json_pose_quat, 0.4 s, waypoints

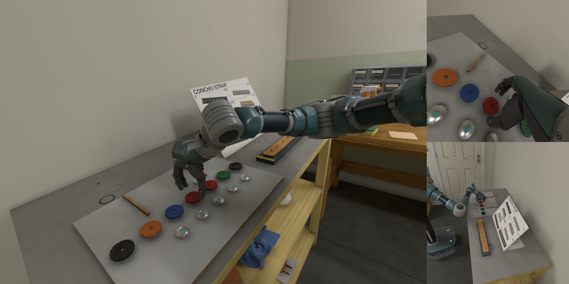R 566 -152 46, 2 0 -100, 98 -21 2, 57, tips 15 11 125, 24 83 126, 6 82 126, -10 40 66, -21 39 60. Base. Camera 283 194 352, 47 -80 -37, -88 -47 -9
{"arm": {"position": [0.566, -0.152, 0.046], "rotation": [0.006, 0.779, 0.627, 0.006], "gripper": 0.057, "thumb": [0.015, 0.011, 0.125], "index": [0.024, 0.083, 0.126], "middle": [0.006, 0.082, 0.126], "ring": [-0.010, 0.040, 0.066], "little": [-0.021, 0.039, 0.060]}, "base": [0.000, 0.000, 0.000]}

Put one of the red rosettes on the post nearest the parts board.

{"arm": {"position": [0.565, -0.153, 0.022]}, "base": [0.000, -0.001, 0.000]}
